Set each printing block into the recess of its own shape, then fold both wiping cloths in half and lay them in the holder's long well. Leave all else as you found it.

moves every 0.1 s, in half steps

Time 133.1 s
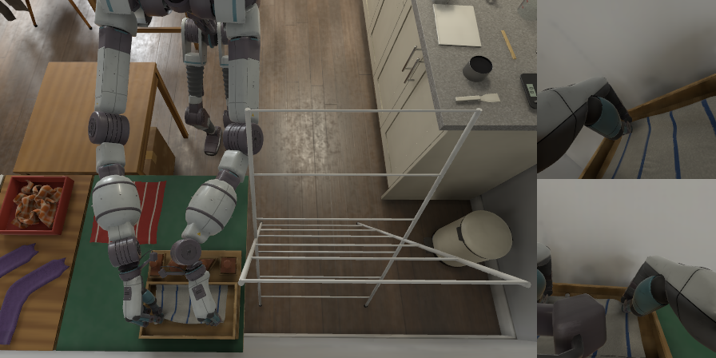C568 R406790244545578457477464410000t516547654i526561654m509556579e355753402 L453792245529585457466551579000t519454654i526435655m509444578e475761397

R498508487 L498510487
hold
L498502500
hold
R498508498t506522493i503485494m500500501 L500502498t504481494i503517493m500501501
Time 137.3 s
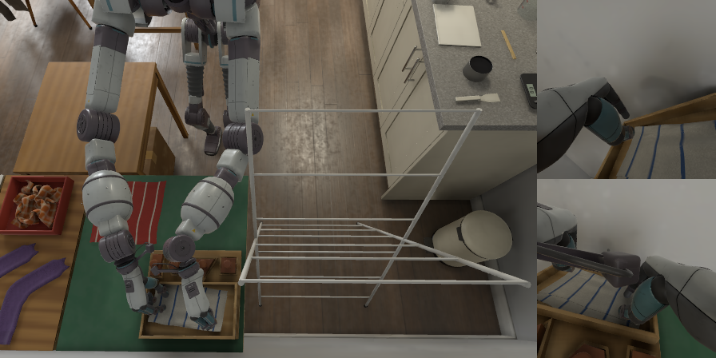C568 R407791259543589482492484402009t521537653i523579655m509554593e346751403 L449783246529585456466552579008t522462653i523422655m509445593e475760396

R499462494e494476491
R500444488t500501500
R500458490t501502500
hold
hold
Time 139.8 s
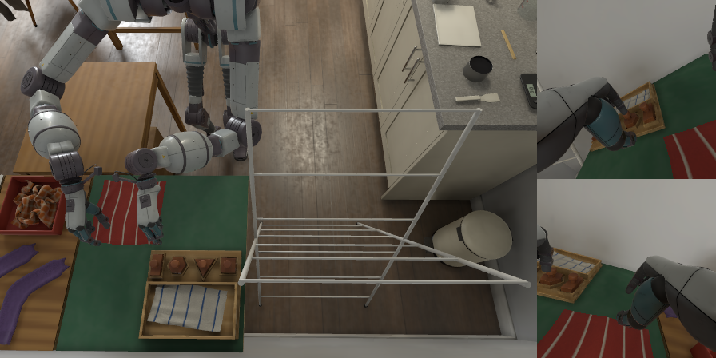C568 R353775316528591469487471405027t521525653i522591655m509554593e279755453 L402777316513591462482540590027t521475653i522408655m509445593e472792423

R467534602524494515500 L466534597530516505500e488528534
R467536602526494515500 L468534598531516506500e484526534
R467534602526496515500 L466534595531516506500
R469534600526496515500 L466536597531518506500
R470534598524494515500 L467536594531518506500
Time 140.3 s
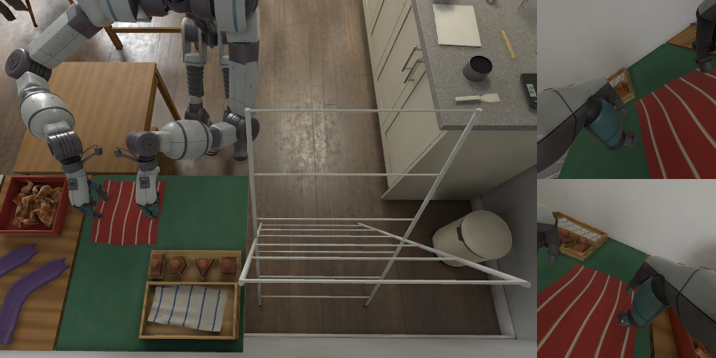C568 R344784342517598488493489401027t521525653i522591655m509554593e268747467 L393785342504599484494516599027t521475653i522408655m509445593e469799432

R472530588522494514500 L472532584530514505500
R476528575518496511500e476468532 L477526571524512504500e483514525
R484520552515498507500 L483518550518508501500e489508514
R490512531509498504500 L489514528512506500500
R496506513506498503500 L494506513
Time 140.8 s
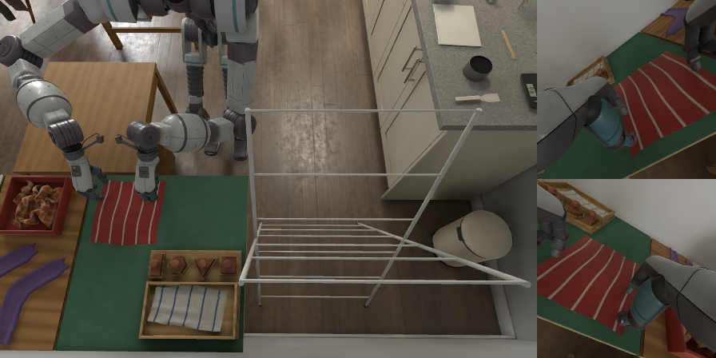C568 R339789359509600501496501400027t521525653i522591655m509554593e262741475 L388791359501600502503498600027t521475653i522408655m509445593e465802438

hold
R500500500
hold
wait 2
R501508496 L501508492
R500518490 L503516486
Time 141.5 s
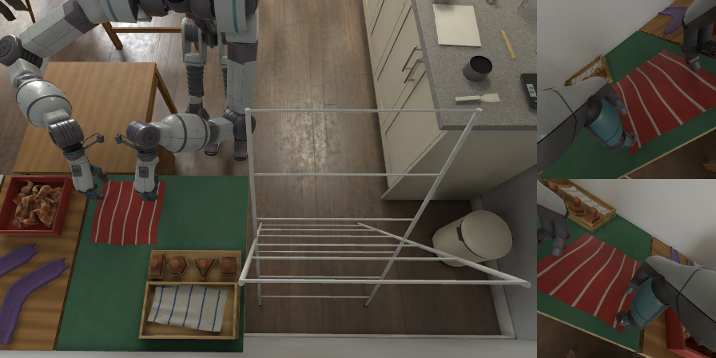C568 R338790360508600502497502400027t521525653i522591655m509554593e262741475 L387792359500600502504498600027t521475653i522408655m509445593e465803438

R500526490 L503524486
R501528492 L502526490
R501524496 L501524496
R500518498 L500518498
R500512500 L502510500
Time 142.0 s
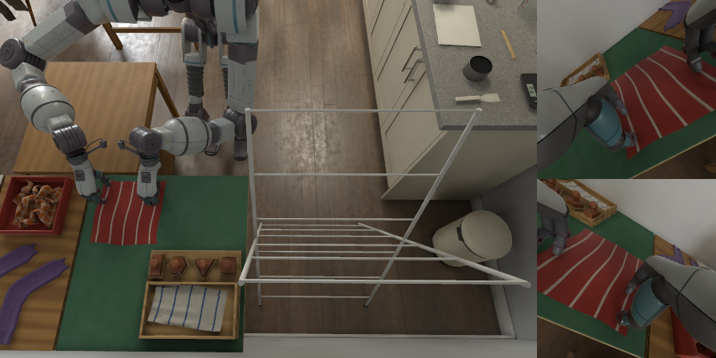C568 R339795358508600502497502400027t521525653i522591655m509554593e264744474 L388797357500600502504498600027t521475653i522409655m509445593e466804440

hold
hold
hold
R500506498 L500506498i499501500
R499504496 L501504496
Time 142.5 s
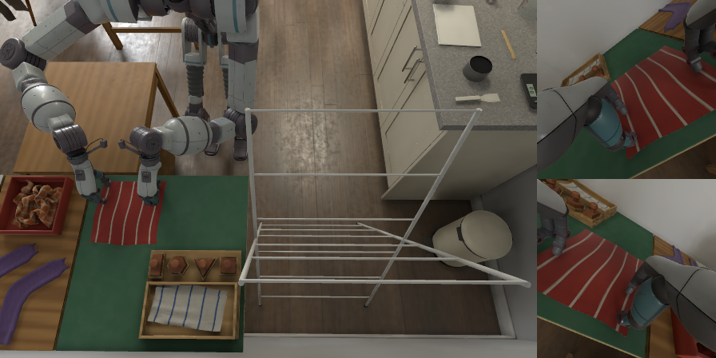C568 R339795358508600501497501400027t521525653i522590654m509554593e264744475 L388797357500600502504498600027t521475653i522409655m509445593e467804440

R499504492 L500504490
R501504486i499503501 L501504486
R500504480i499504501 L500502480e508488481
R499504473i499505501 L499502473i499497500e516482470
R498504469 L500502467e526476460
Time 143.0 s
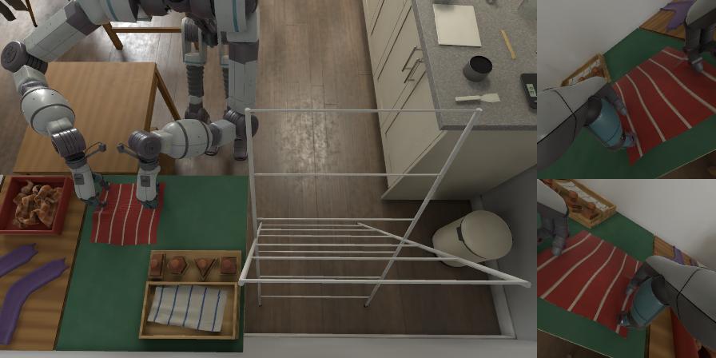C568 R339795353508600502497502400026t521525653i522588655m509554593e265745472 L387797352501600502504498600027t521475653i522411654m509445593e468802437

R498504467i499506500 L498502467i499497500e530474457
R498504469i499507500 L500502469e528474460
R498502475 L498500475e522478467
R499488486 L499486486i499496500e523476466
R499472492 L499468494e526468458
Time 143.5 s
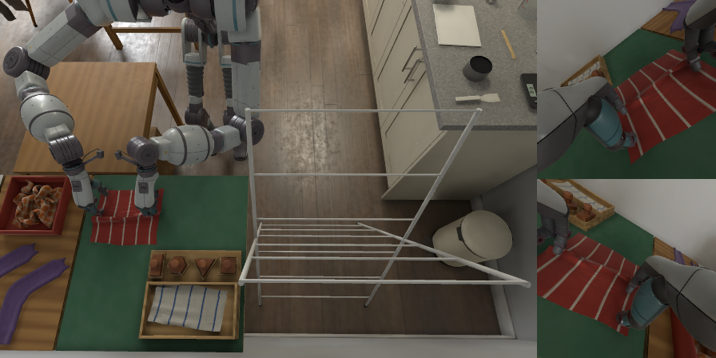C568 R338794348508600502497502400029t521525653i521595655m509554593e267747467 L387796346501600502504498600028t521475653i522407654m509445593e474795427

R499454492i500500501 L499454492500500502500i500499500e527458450
R501452486i500497500 L500452488i500502500e526452448
R499464473498500500500 L501464474498500502500e527452450
R498482465496500499500i500497500 L498480465496500501500e526456456
R499496473i500498500 L499494473e517472473
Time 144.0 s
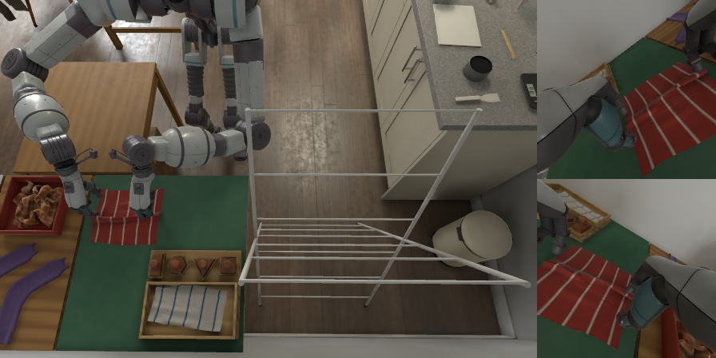C568 R338786342508600500497501400028t521525653i522592655m509554593e268745463 L387787341500600500504500600028t521475653i522408654m509445593e481784414

hold
hold
hold
L500500500
R501502496 L501502496
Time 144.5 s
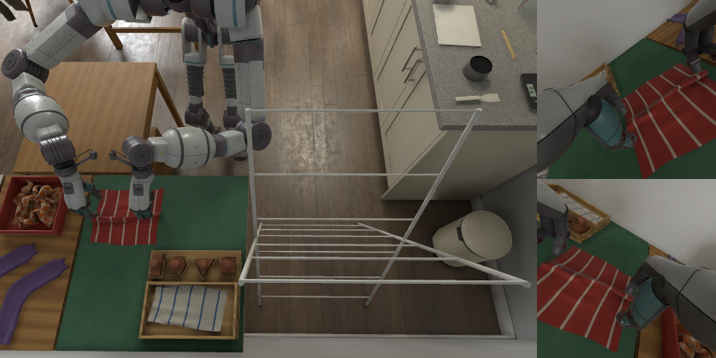C568 R338785341508600500497500400028t521525653i522591655m509554593e269745462 L387787340500600500504500600028t521475653i522408654m509445593e482782413

R499504482 L498506489e505492493
R496510465498500502500 L497510481498500500500e513484486
R496522453496500501500 L496520477e519480483
R496534453 L498532475498500502500e518490491
R498540467496500499500 L497540483498500502500
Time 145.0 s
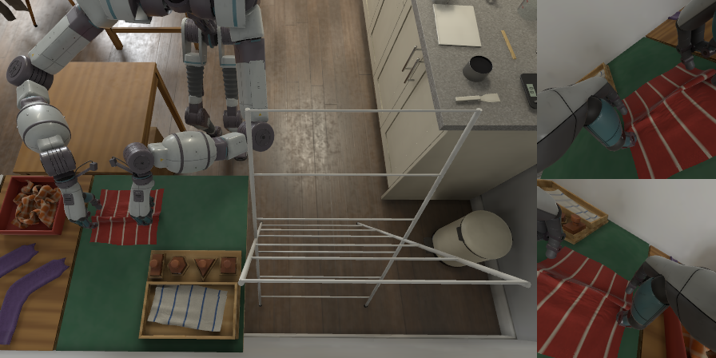C568 R337790332508600499497499400028t521525653i522591655m509554593e273748457 L386792335500600499504501600028t521475653i522408654m509445593e485779410

R499538484t500502500i500497500 L499540492t500499500i500501500
R500526498t500505500i501494500 L498528500498500500500t500495500i500504500
R500512502i501494500 L500514500
R500504500t500505500i501494500 L500506500t500496500i500504500
Rt500505500i500494500 Lt500496500i501504500
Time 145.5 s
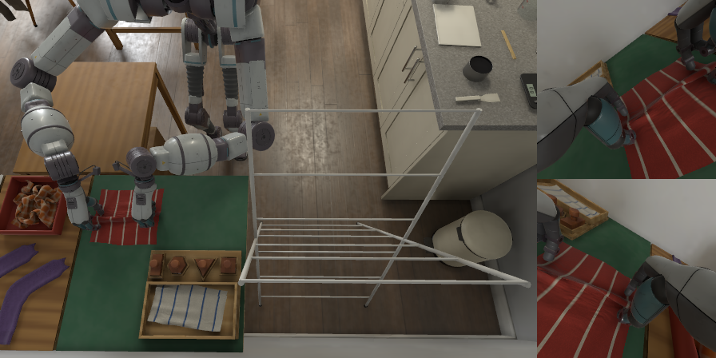C568 R337795331508600497497498400019t521530653i523584655m509554593e274750457 L386797335500600498504502600021t521470653i522413655m509445593e485781412

Rt500505500i500494500 Li501504500
Rt500505500i500494500 Lt500496500i500504500
R498502500t500505500i501494500 Lt500496500i500504500
Rt500505500i501494500 Lt500496500i500504500
Rt500506500i501494500 Lt500496500i501504500
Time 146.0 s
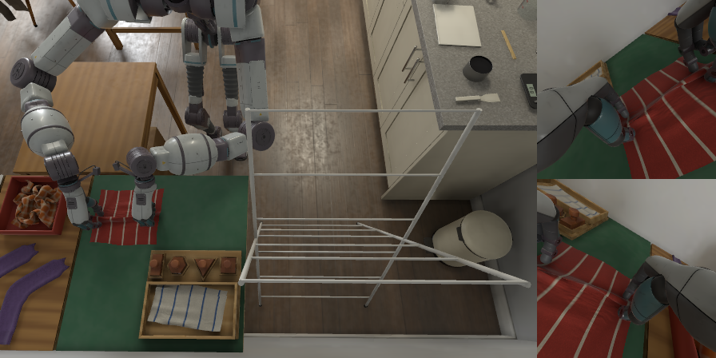C568 R337795331508600497497498400008t521536654i524574655m509554593e274750457 L386797335500600498504502600012t522464653i523419655m509445593e485781412

R500502500t500507500i501494500 Lt500496500i501504500
Rt500508499i501494500 Lt500496500i501504500
Rt500503499i501494500 Lt500496500i500504500
Ri501494499 Lt500496500i500504500
Ri501493499 L500498500t500496500i500504500
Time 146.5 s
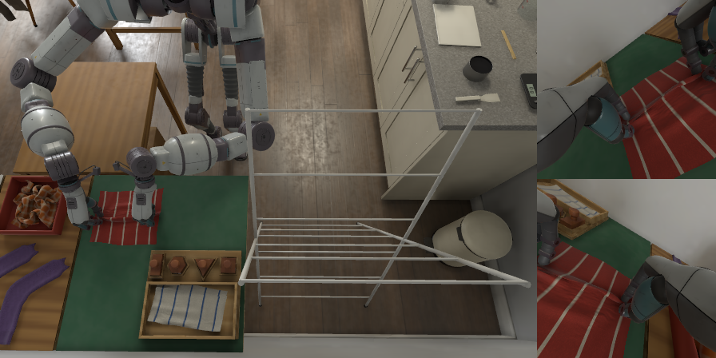C568 R337795331508600497497498400000t522540653i525565655m509554593e274750457 L386797335500600498504502600003t522459653i524425655m509445593e485781412

Rt500504499i500497499 Lt499496500i500504500
Rt501511497i501492497m500500497 Lt499495500i500504500
Rt501517495i502486495m500499496 Lt500495500i501504500
Rt502518494i503484493m500499496 Lt500495500i500504500
Rm500500496 Lt500495500i500504500
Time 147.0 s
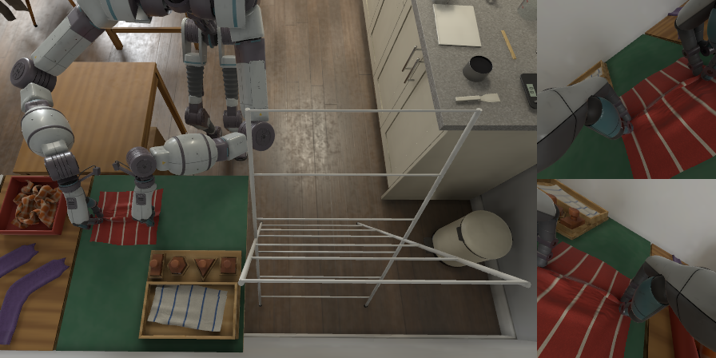C568 R337795331508600497497498400000t522543653i526561654m509554589e274751457 L386797335500600498504502600000t521452653i524431655m509445593e485781412

Rt502519494i503484493m500500496 Lt500495500i501505500
Rm500500496 Lt500495500i501505500
Rm500500496 Lt500494500i501506499
Ri496486494m500500496 Lt500498499i500503499
Rm500500496 Lt501490497i502510497m500500499
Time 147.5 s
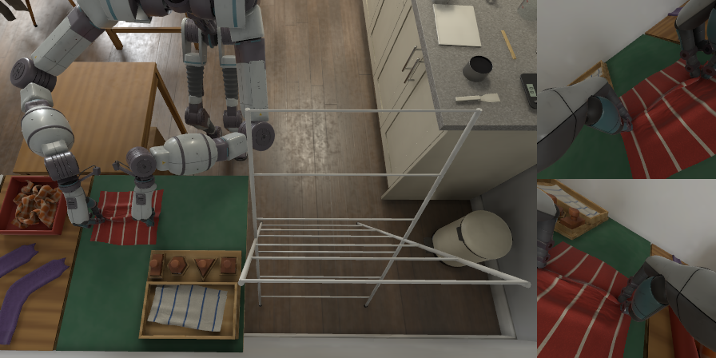C568 R337795331508600497497497400000t520546652i531561654m509554582e274751457 L386797335500600498504502600000t521450654i525435655m509445593e485781412

Rt503515495i496486494m500501497 Lt502481494i503517494m500501496
Ri499484493m500501498 Lt503476491i504521491
Rt505516495m500502498 Lm500500496
Lm500500496
Lt504478492m500500496
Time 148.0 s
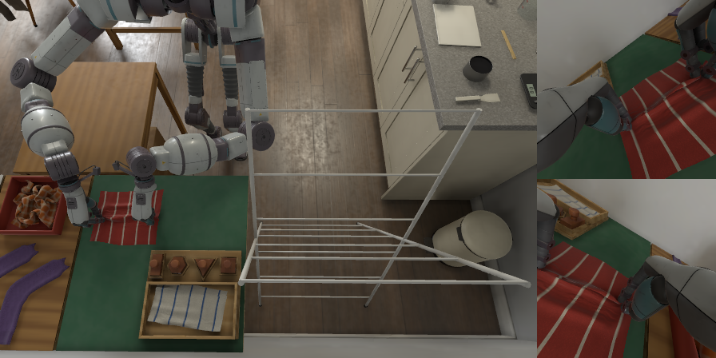C568 R337795331508600497497498400000t519547652i533560654m509556578e274751457 L386797335500600498504502600000t520448654i525435655m509446586e485781412

Lm500500496
Lm500500496
R500496500t504513496i495487494 L500496500t504480493i504520493m500500496
R500490500t504512496i495489495 L500490500t503482493i503518493m500500496
R500476500t505511497 L500476500t503483494i502518493m500499497
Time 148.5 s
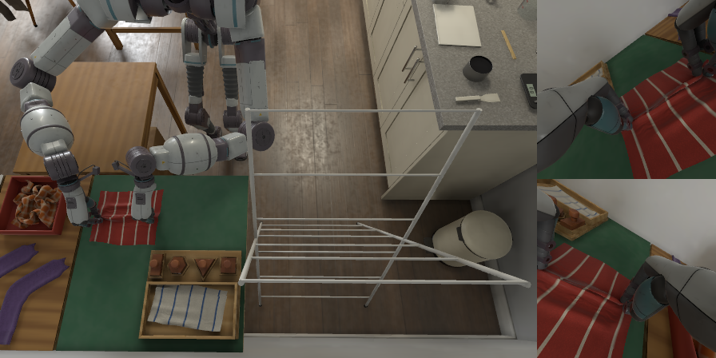C568 R337794331508600497497498400000t515548651i527562654m509556578e274750457 L386796335500600498503502600000t520448654i526435655m509446580e485781412

R500460500t507510498i501488495 L500460500t502484494i500517493
R500450500t507509498e494478491 L500452500i502516494m500499499
R500454500e496478489 L500454500t503484495
R500468500t507508498i501488496 L500470500
L500484500t502499499i500503499m500500503
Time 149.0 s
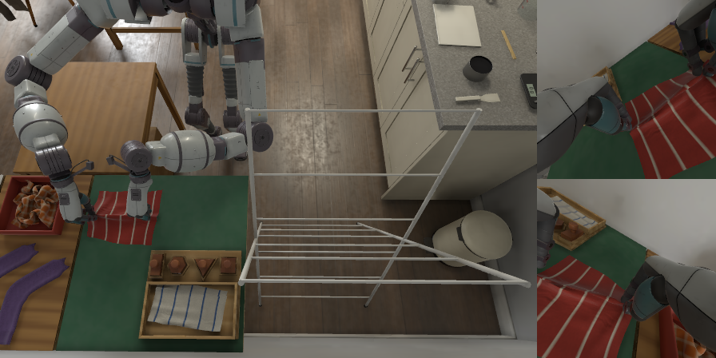C568 R337784331508600497497497400000t515548651i526563655m509556578e273746456 L386786335500600497504503600000t519448654i525434655m509444579e484778409

L500500500t502500500i500501500m500501507
Rt508509498 Lt502498499i500503499m500501509
R500500498t508510498i502488495 Lt502496499i501504499
Lt502497499i501503499m500500504
Lt502497499m500500503
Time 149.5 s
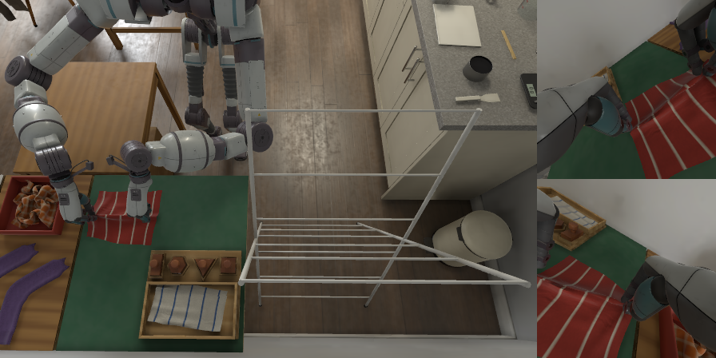C568 R337784331508600497497498400000t515548651i525563655m509556578e273746456 L386786335500600498504502600000t520450654i525434655m509446589e484778409

Li500503499
Lt501496498
Lm500500499
Li501504499
Lt502495499m500500498
Lt502496499m500500498
R498500500501500496500 L498504502t502501500i500498500m500500499
R498500500501500492500 L496510501502500500500t501510500i498486502m500500503
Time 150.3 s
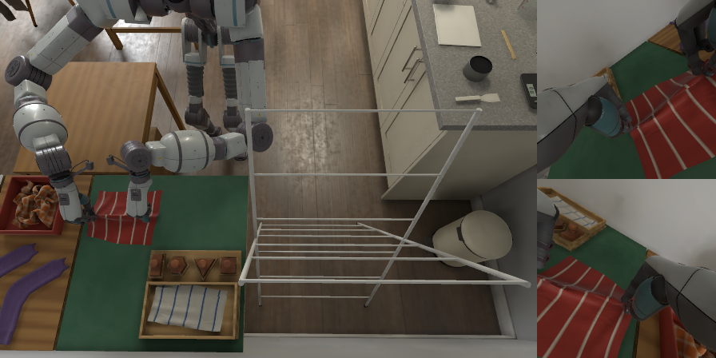C568 R337784331509600497497498400000t515549651i525563655m509556578e273746456 L386786335500600498503502600000t520451653i525434655m509446588e484778409

R496500499502500490500 L494512501t501516500i498484500m500500505
R498500500501500492500 L494512501502500500500i498486499
R498500500501500494500
R500500500
hold
